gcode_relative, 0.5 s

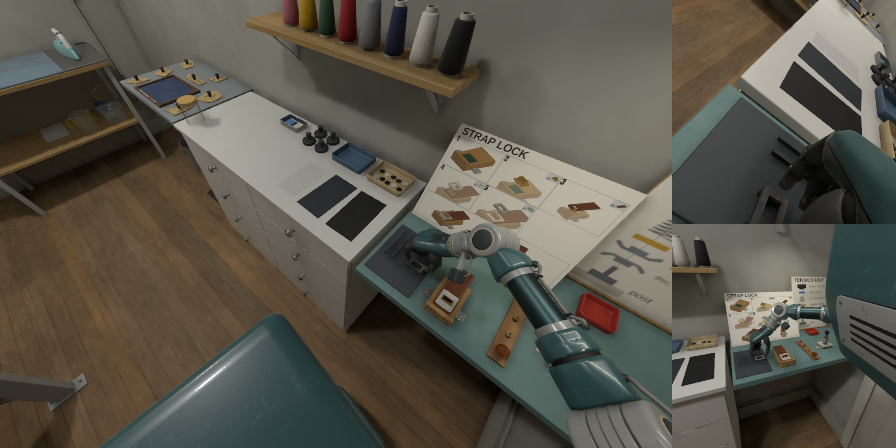R 504 163 35, 0 2 -100, -11 99 2, 28, tips 15 17 124, 15 77 125, 6 44 74, -10 40 65, -21 39 59. Base. Camera 104 55 656, 41 46 -79, 75 -66 0

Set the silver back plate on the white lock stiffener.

G91 G1 X-0.2 Y-0.1 Z-8.0 A0.0 B0.0 C0.0 S27.1
M100 (thumb) 0.1 3.3 0.1
M100 (index) 0.1 -4.2 0.0
M100 (ring) 0.1 -0.1 1.0
